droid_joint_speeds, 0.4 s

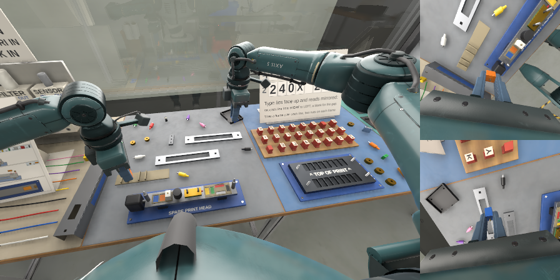R joints 95 25 -100 65 -83 85 -51, 584 -168 934, 0 0 -100, -100 -1 0, 14. L joints 81 48 -80 120 86 -96 3, 382 170 936, 0 1 -100, -93 -36 0, 19. Torso joints 370. Base. Head -8 45. Camera 110 -11 1301, 70 -10 -71, -14 -99 0

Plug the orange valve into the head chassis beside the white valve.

[0.00, 0.00, 0.00, 0.00, 0.00, 0.00, 0.00, 1.00, -0.04, -0.46, -0.16, 0.08, -0.12, 0.06, -0.26, 1.00, 0.002, 0.000, 0.000, 0.000, 0.00, 0.00]
